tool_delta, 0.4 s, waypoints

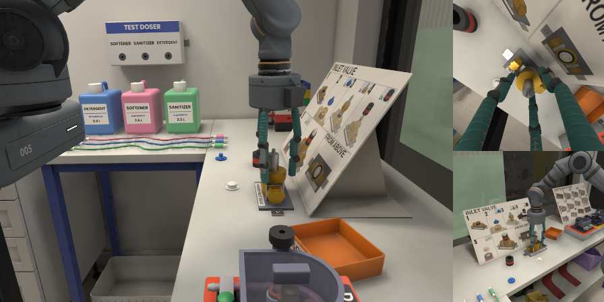R 94 249 614, 1 100 0, 100 -1 -5, 64. Camera 311, -1 32 95, 100 2 0

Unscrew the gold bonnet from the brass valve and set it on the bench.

R501500500500499532453
